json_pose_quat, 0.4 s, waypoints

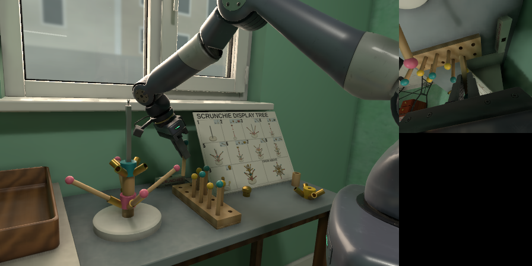R 594 -178 150, -28 -44 -85, 88 -47 -4, 11. Camera 178 498 357, 47 -87 -17, -87 -48 5
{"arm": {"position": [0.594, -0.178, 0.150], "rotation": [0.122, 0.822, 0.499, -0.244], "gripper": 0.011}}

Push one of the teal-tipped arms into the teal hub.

{"arm": {"position": [0.611, -0.128, 0.203], "rotation": [-0.074, 0.764, 0.631, -0.108], "gripper": 0.000}}
